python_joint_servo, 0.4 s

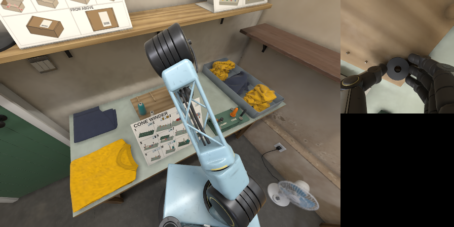R joints -41 48 -38 102 36 45 13, 701 154 818, -3 -5 -100, 89 -46 -1, 48, tips 0 -35 175, 30 33 177, 0 36 178, -30 32 177. Torso joints 453. Base. Camera 13 210 1595, 59 5 -81, 9 -100 0
arm.servo_j([-0.724, 0.838, -0.655, 1.782, 0.630, 0.791, 0.228])
arm.gripper.move(0.048)
arm.move_thumb(0.000, -0.035, 0.175)
arm.move_index(0.030, 0.033, 0.177)
arm.move_middle(0.000, 0.036, 0.178)
arm.move_ring(-0.030, 0.032, 0.177)
torso.move(0.453)
base.move(0.000, 0.000, 0.000)

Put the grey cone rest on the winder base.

arm.servo_j([-0.713, 0.818, -0.690, 1.797, 0.657, 0.815, 0.251])
arm.gripper.move(0.033)
arm.move_thumb(0.000, -0.030, 0.174)
arm.move_index(0.030, 0.030, 0.177)
arm.move_middle(0.000, 0.029, 0.177)
arm.move_ring(-0.030, 0.030, 0.177)
